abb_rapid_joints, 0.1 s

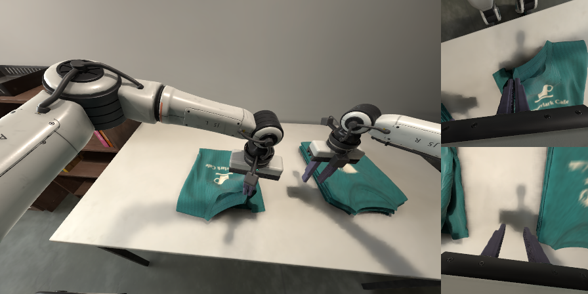R joints 87 56 -96 96 -92 82 41, 480 -311 112, 0 0 -100, -2 -100 0, 44. L joints 99 0 -107 88 -81 74 78, 404 -66 129, 2 1 -100, 14 99 1, 4. Torso joints 401. Base. Camera 151 6 573, 71 5 -70, 7 -100 0
T_ROB_R: MoveAbsJ [87.5,56.0,-96.3,95.9,-92.4,81.7,41.3], vmax, fine, tool0;
T_ROB_R: g_MoveTo 44.2;
T_ROB_L: MoveAbsJ [99.1,-0.4,-106.7,88.1,-81.4,74.0,78.1], vmax, fine, tool0;
T_ROB_L: g_MoveTo 3.8;
Set_torso [400.7];
Set_base [0.0,0.0,0.0];

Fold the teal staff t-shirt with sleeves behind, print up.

T_ROB_L: MoveAbsJ [101.7,3.2,-104.7,87.6,-79.9,76.7,69.5], vmax, fine, tool0;
T_ROB_L: g_MoveTo 0.9;
